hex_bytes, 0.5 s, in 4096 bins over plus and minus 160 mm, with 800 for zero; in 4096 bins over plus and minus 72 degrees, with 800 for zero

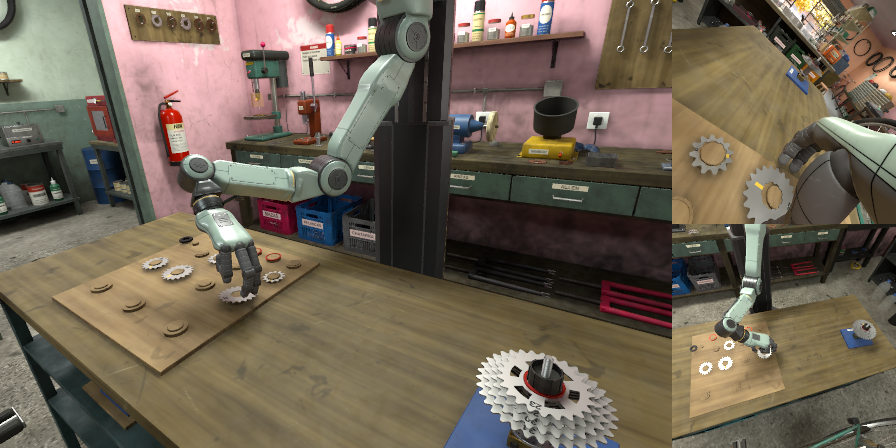R -238 402 697, -5 99 -15, 70 -7 -71, 74, tips 19 10 149, 31 103 150, 8 103 150, -13 48 80. Base. Camera 450, -2 37 93, 100 5 0

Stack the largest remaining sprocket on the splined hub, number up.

8147FB8C780080080051F800800800800800800800800800800800800800800800
